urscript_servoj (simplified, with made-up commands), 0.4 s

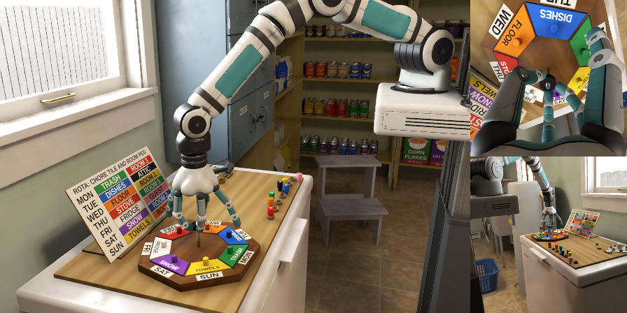R joints -41 61 74 0 45 -51, 543 420 99, 0 -1 -100, -3 100 -1, 25, tips 0 -21 147, 90 -29 145, 11 16 147, -12 17 147, -89 -29 145. Torso joints 861. Base. Camera 162 1226 568, 31 -89 -32, -94 -33 -1
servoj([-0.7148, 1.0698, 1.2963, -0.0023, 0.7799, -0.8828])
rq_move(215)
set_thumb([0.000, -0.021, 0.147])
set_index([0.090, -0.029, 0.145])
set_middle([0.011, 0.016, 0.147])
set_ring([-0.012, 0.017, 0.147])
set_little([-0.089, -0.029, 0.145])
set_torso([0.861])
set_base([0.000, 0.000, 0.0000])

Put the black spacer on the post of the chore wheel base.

servoj([-0.7142, 1.1589, 1.2517, -0.0025, 0.7341, -0.8832])
rq_move(240)
set_thumb([0.000, -0.011, 0.142])
set_index([0.089, -0.029, 0.145])
set_middle([0.007, 0.008, 0.144])
set_ring([-0.009, 0.011, 0.144])
